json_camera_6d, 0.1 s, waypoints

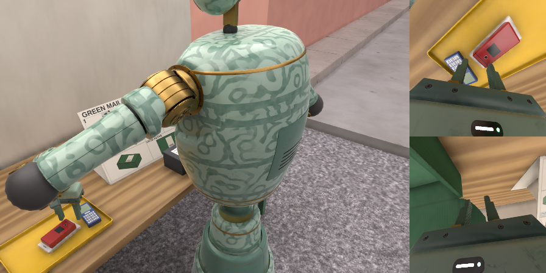R 73 -136 1447, -50 43 75, -61 43 -66, 30. L -431 253 951, 1 85 53, -100 3 -3, 44. Base. Camera 764, -2 -85 -53
{"right": {"position": [0.073, -0.136, 1.447], "rotation": [0.610, 0.791, -0.048, -0.614, 0.433, -0.660], "gripper": 0.030}, "left": {"position": [-0.431, 0.253, 0.951], "rotation": [0.040, 0.528, -0.848, -0.999, 0.031, -0.028], "gripper": 0.044}, "base": [0.000, 0.000, 0.000]}

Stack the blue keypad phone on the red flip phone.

{"right": {"position": [0.073, -0.137, 1.447], "rotation": [0.614, 0.787, -0.054, -0.615, 0.435, -0.658], "gripper": 0.030}, "left": {"position": [-0.421, 0.242, 0.968], "rotation": [0.373, 0.485, -0.791, -0.928, 0.209, -0.310], "gripper": 0.030}, "base": [0.000, 0.000, 0.000]}
